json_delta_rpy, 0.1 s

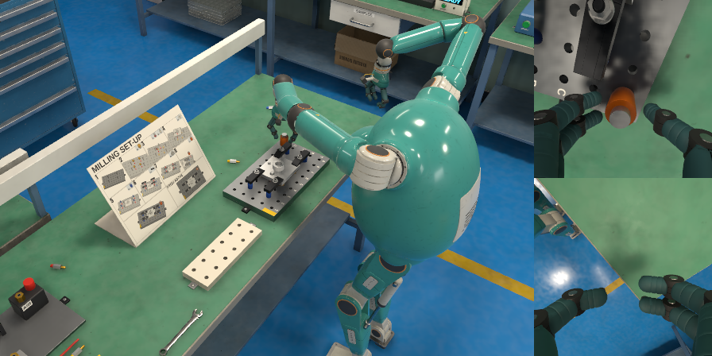R 284 -392 152, 1 1 -100, 82 -57 1, 30, tips 0 -24 130, 12 23 131, -12 23 130. L 518 -97 63, -5 -1 -100, 96 27 -5, 44, tips 0 31 146, 12 -31 147, -12 -30 147. Base. Camera -365 1309 1311, 42 -62 -66, -82 -57 1

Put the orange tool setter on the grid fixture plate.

{"left": {"position": {"x": -1.1, "y": 0.1, "z": 13.8}}}
